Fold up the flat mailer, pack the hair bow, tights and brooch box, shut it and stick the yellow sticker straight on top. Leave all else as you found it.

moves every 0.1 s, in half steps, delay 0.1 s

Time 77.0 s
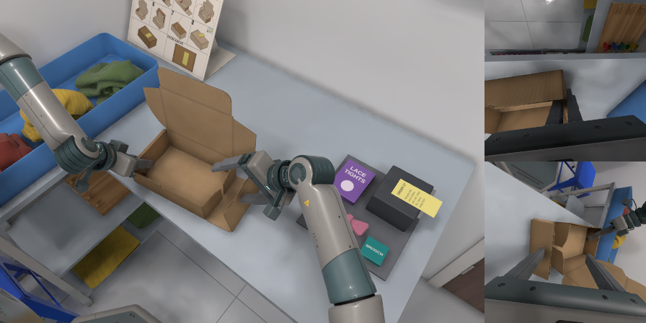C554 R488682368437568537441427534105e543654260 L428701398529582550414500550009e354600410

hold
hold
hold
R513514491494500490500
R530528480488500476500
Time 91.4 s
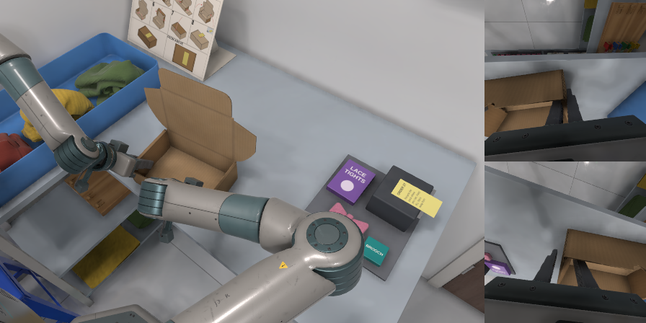C554 R479700367533582548414506550031e531626299 L429701397530582549414501551009e354600410

hold
R500500497
R500500497499500498500
R500500497498500501500
R500500497501500504500
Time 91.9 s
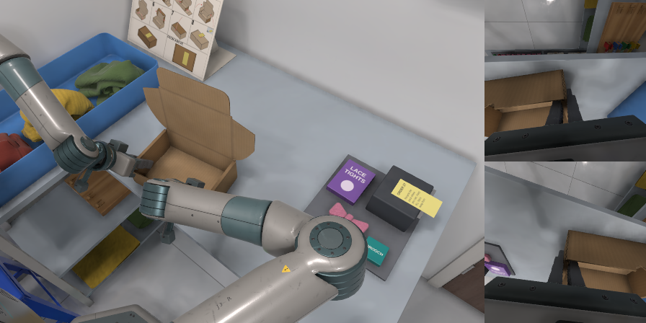C554 R480700367532582548414504550009e532626297 L428701397530582549414501551009e353600410

R500498497502500506500
hold
R499496498
hold
hold
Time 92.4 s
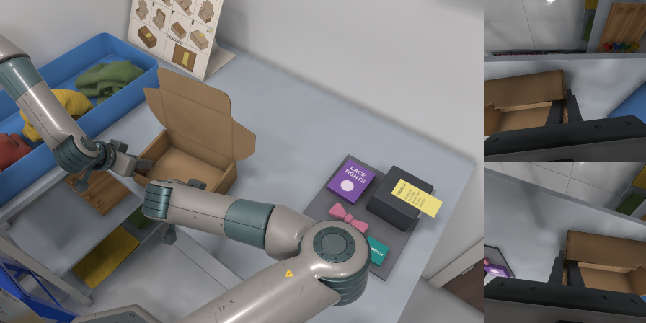C554 R480701367530582549414501551009e533627295 L428701397530582549414501551009e353600410

B502498500
B509490500
B520479500
R504500499501498504500 B530468500
B535463500
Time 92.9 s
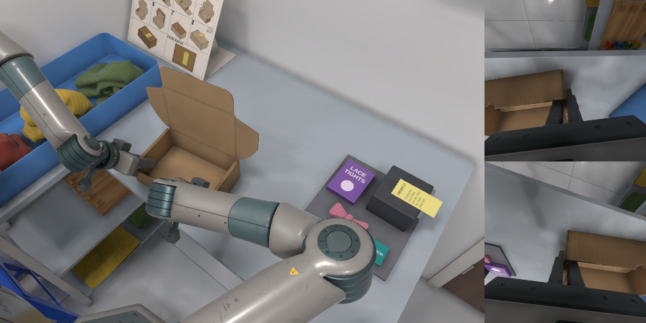C554 R484700368531582549414502551008e538627297 L432701398530582549414502551009e358600411

B534464499
B527472499
B516484500
hold
hold
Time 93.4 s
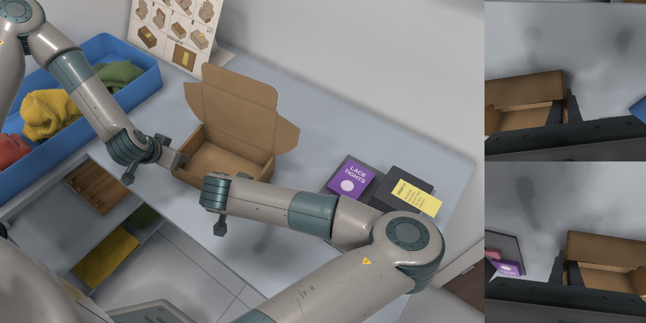C554 R508701372529582550414500551008e559628300 L456701402529582549414500551009e380600415

hold
hold
hold
hold
hold
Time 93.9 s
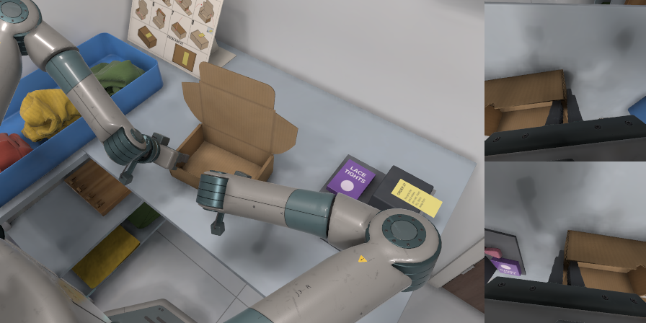C554 R506701372530582549414501551008e559628300 L454701402530582549414501551009e379600415

hold
R499498498500500500500 L499498498500500500540
L499498498500500500540
L499498498500500500537
hold
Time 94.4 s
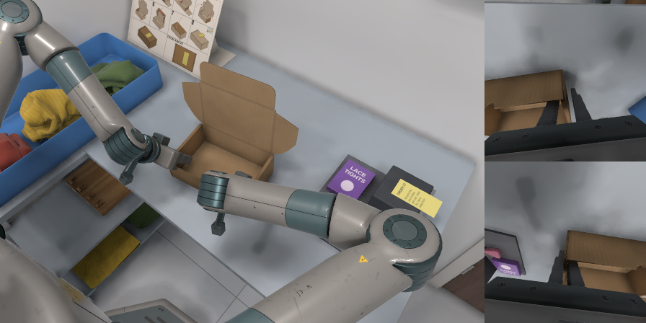C554 R506701372530582549414501551008e559628300 L454701402530582549414501551045e379600415

L500490500498500501500
L501454502488500508500
L504412505478500514500
L510374505467500520500
L523362499462500520500
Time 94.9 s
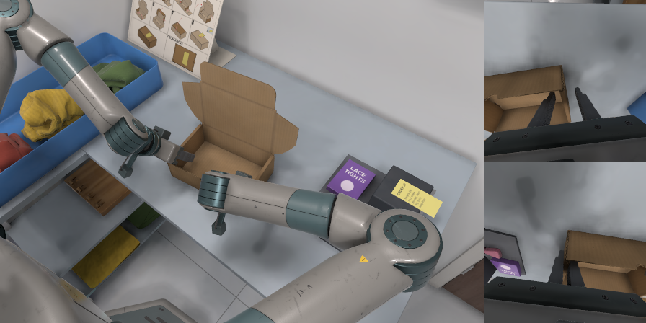C554 R506701372530582549414501551008e559628300 L454696403527586545414500551050e376594413

L561384485458502512500
L603416469456504504500e542484488
L635454458456504495500e579518500
L648476451460504490500e595540506
L650496447463502487500e602556508
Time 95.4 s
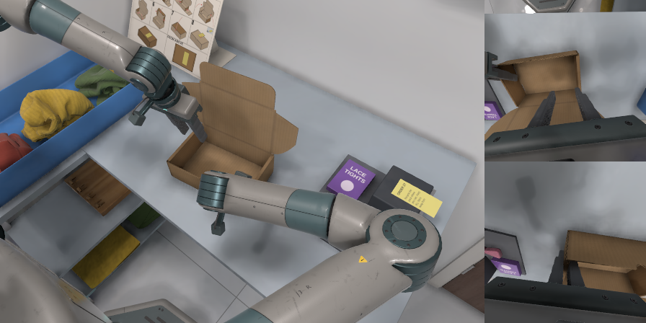C554 R506701372530582549414501551008e559628300 L469674400520597517415509551050e377582407

L646510448467502486500e602566505
L634528450474502485500e595570503
L616544453481502484500e585570501
L595552457485502486500e571566500
L573552466490502488500
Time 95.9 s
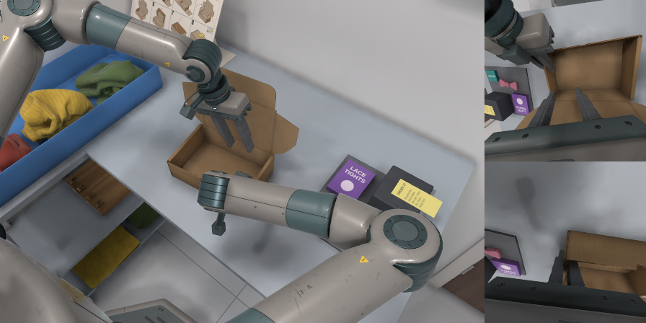C554 R506701372530582549414501551008e559628300 L499676390528596494417527549050e398594408

L534550484493500492500
L497550503
L481546511
L482546507
L493550501
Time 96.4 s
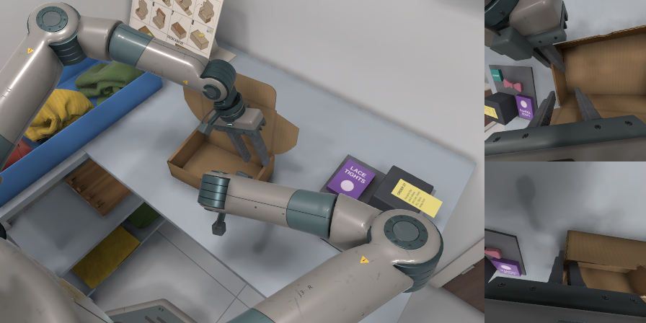C554 R506701372530582549414501551008e559628300 L507687387533594489419534547050e403603409

L497556500
L496554498
hold
hold
hold
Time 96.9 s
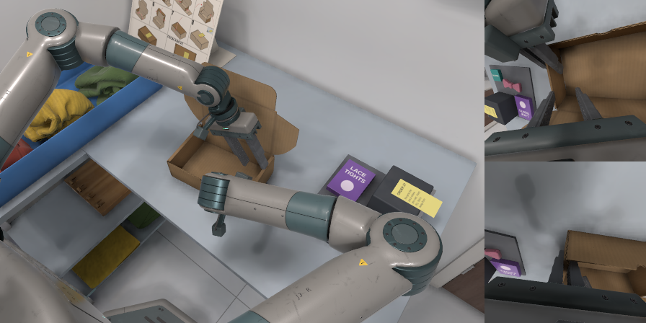C554 R506701372530582549414501551009e559628300 L506690387537592487421539547053e401607411

hold
hold
hold
hold
R497494500499500498507
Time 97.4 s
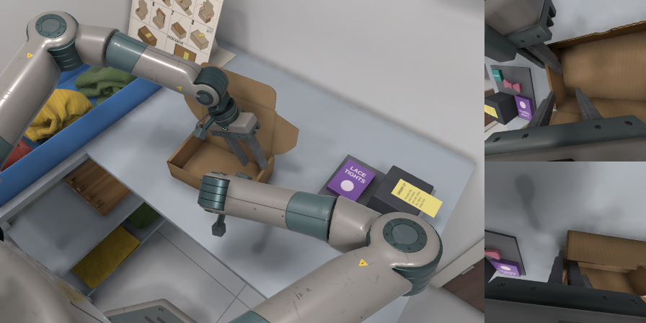C554 R506701372530582550414500551009e560628300 L506691387538592486421540547052e400609412

hold
R497494500499500498507
hold
hold
hold
hold
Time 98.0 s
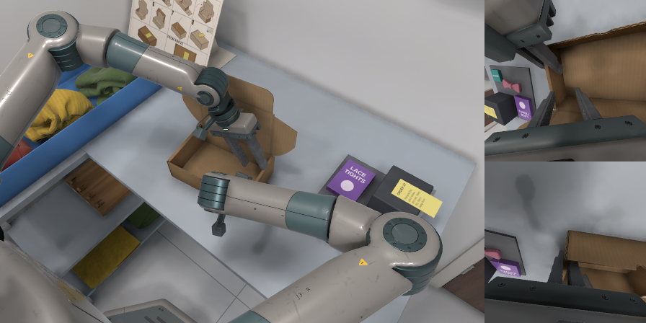C554 R506701372530582549414501551010e559628300 L506692387537592486421539547052e401609412

R497494500500500500540 L497496497506500510500e522478486
R497494500500500500540 L492452497508500512500
R502498499499500498521 L466420495509502519500
R499490496497500500500 L435398495510502523500
R496458493491500505500 L399396502506496529500
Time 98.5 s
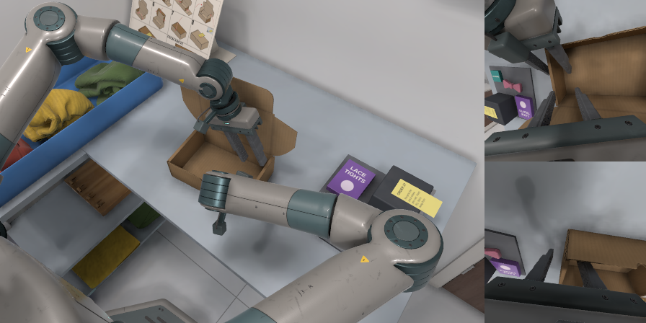C554 R507701372530582549414501551060e559628300 L504684387531594488419533548050e401603410

R495422494482500510500 L380398514501486531500e446418486
R496382493475502517500 L371406532495466528500
R499362490467506520500 L370416549490448522500
R517368483470520526500 L372428560487432516500
R540392476475538527500 L373436564486426512500e387464500
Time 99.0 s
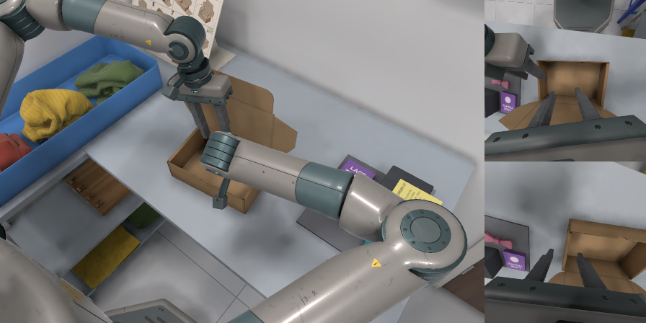C554 R507681371522591535415501552060e559614297 L480664392515598491406517530050e388586408

R565438471484556524500 L377440566486422512500e387466494
R580474468491568521500 L383440564485422510500e392470491
R586500468494572518500 L393442566485424510500e403480491
R590508470497574515500 L408450571484424509500e418488491
R589512471496574514500 L438464578481424506500e448498498
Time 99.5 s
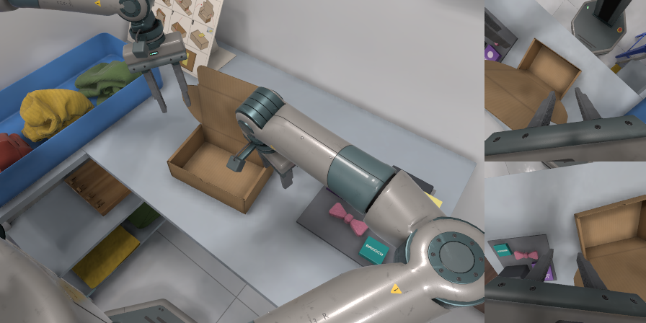C554 R521671365517597518445494583060e562607287 L455651407514598489404511473050e363579406

R589512471498574513500 L467476584480424501500
R589512471498574513500 L495486589480426499500
R587512470499574514500 L509492590482430497500
R587510470499574514500e513512460 L512494582483436499500
R587510470499574514500 L512496569486446496500
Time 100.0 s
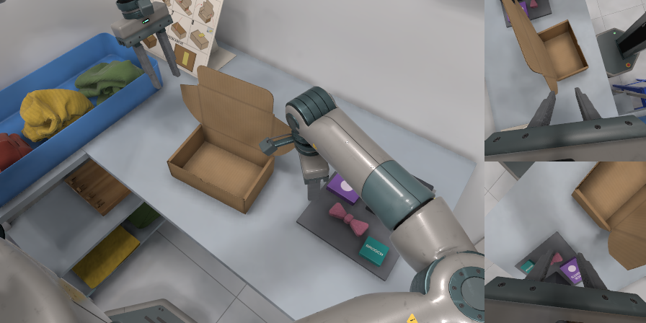C554 R540674359513599507498493600060e566611278 L450647425521596484433502426050e355580407

R586508471499574514500 L508494543492466497500
R586510471498574513500
R584518472496574514500 L500498503500496500500
R581532475498570513500 L499500498
R564560479499556511500
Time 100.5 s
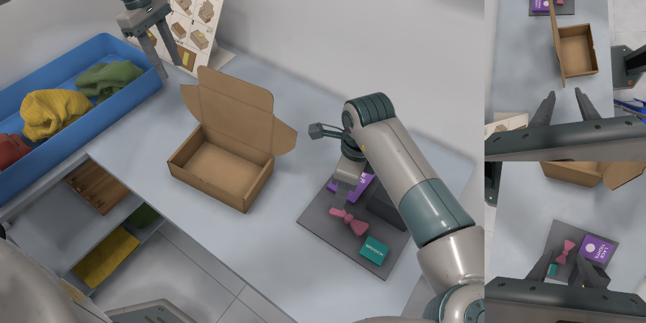C554 R559677353504600501551497586060e569614269 L452647433526595483449499414050e357582408

R541586486500536506500e508540488
R518594493500518503500e506542498
R505586496e503532503
R500556497e501526504 Le507498499
hold
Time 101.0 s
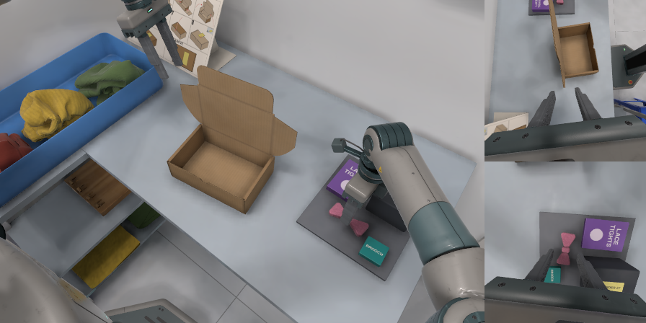C554 R566694351499600499569501573060e571622266 L452647433526595483449499414050e357582408

hold
hold
R497498500
R497502500502500499481
R497518500500504500500
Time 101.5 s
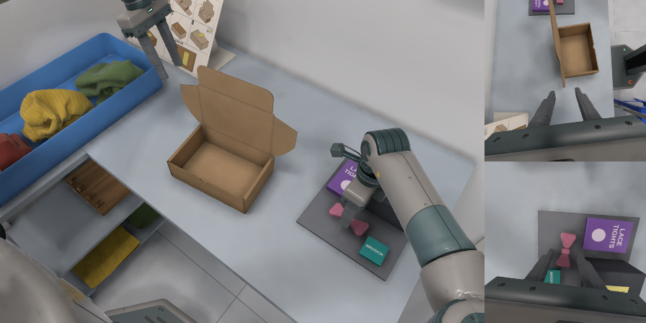C554 R566696351500600500569501573060e571623266 L452647433526595483449499414050e357581407

R497534500500508500500
R497544500500508500500
R498542501
R497528500
hold
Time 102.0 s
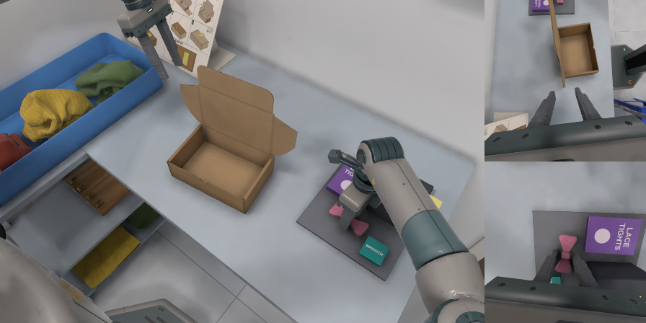C554 R566704351500600500571500570041e571626267 L452647433526595483449499414050e357581407

hold
hold
R499498498500500500460
hold
hold
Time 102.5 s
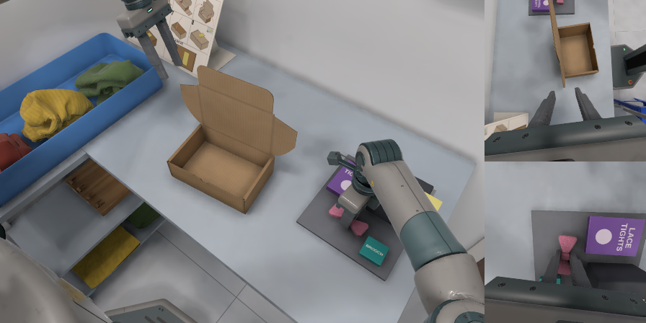C554 R566705351500600500571500570023e571627267 L452647433526595483449499414050e357581407

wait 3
R499492498
R499468498
R499436498
R497396500
R497370500500498500500e494444505
R494364502499488498500e491438511
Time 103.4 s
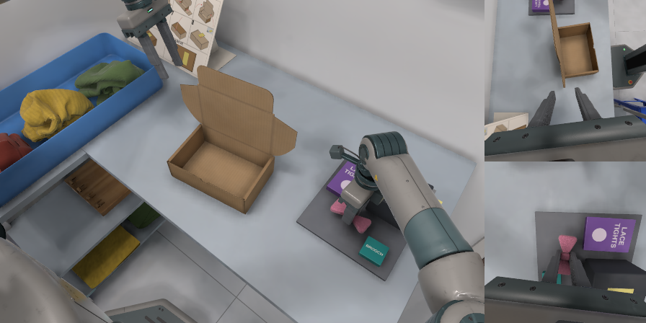C554 R566696351500600500571500570023e571624266 L452647433526595483449499414050e357581408

R490376503499472498500
R482410507499456498500
R480442507498442501500
R477470510498436501500
R477482510500434500500
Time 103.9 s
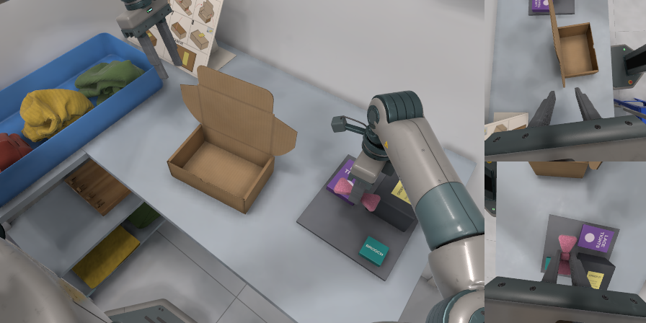C554 R563673352500600500554500584023e569614268 L452647433526595483449499414050e357581408

R477490510500434500500
R477492510500434500500
R477494510500432500500e496498520
R477496510500432500500e496500520
R477498510500432500500e496498517
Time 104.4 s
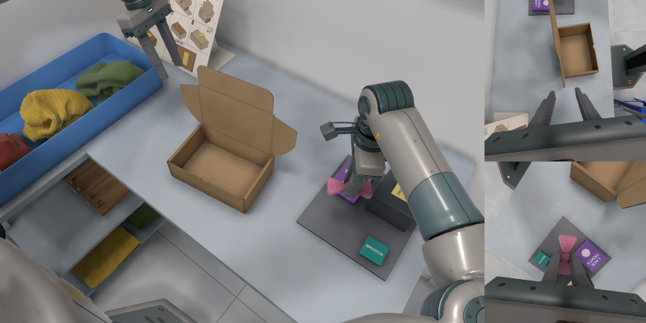C554 R559671355500600500508500600023e569613271 L452647433526595483449499414050e357581408

R477498510500434500500
R475500511500434500500
R472500511500434500500
R471500512500434500500
R469498513500434500500
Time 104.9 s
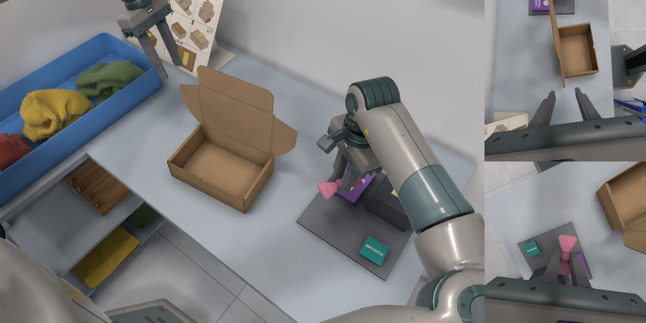C554 R554671357500600500459500591023e568613274 L452647433526595483449499414050e357581408

R463498516500434500500
R453502519500434500500
R428508527500442500500e485500547
R402514540500454500500
R374518550500472500500
